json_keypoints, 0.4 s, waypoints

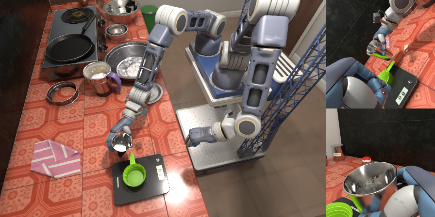R 747 386 129, 3 79 -61, 97 12 20, 55, tips 13 7 105, 17 74 105, 3 75 105, -11 74 102. L 491 454 181, 23 -6 -97, -94 25 -24, 0, tips 18 -37 67, 14 -40 105, 6 -36 62, -8 -33 56. Camera 666 758 820, -14 -59 -79, -97 22 0
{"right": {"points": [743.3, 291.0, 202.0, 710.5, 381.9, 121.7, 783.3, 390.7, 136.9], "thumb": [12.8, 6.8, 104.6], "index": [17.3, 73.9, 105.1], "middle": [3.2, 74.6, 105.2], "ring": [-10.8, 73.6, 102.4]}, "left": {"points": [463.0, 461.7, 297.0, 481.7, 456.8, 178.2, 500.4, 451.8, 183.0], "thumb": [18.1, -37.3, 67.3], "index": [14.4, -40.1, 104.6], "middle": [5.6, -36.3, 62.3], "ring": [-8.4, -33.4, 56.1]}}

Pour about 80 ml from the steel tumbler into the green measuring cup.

{"right": {"points": [758.7, 348.8, 188.3, 748.2, 426.2, 92.4, 803.1, 437.2, 114.0], "thumb": [16.4, 51.0, 90.5], "index": [16.9, 48.3, 101.2], "middle": [3.8, 58.1, 102.9], "ring": [-10.4, 68.1, 102.2]}, "left": {"points": [463.1, 461.7, 297.0, 481.8, 456.8, 178.1, 500.5, 451.8, 183.0], "thumb": [18.3, -37.7, 67.8], "index": [14.7, -40.7, 105.0], "middle": [5.1, -36.4, 63.0], "ring": [-8.4, -33.4, 56.0]}}
